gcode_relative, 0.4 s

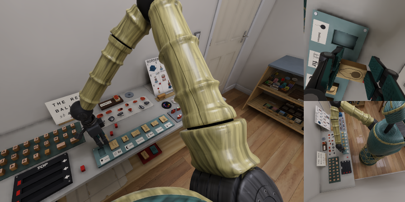R 602 -106 70, -1 -10 -99, 100 -9 0, 49. Base. Head -40 40. Camera 115 -54 682, 59 -49 -64, -64 -77 0

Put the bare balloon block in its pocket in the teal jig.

G91 G1 X-24.4 Y39.9 Z-11.5 A-0.2 B0.2 C-1.4 S40.3
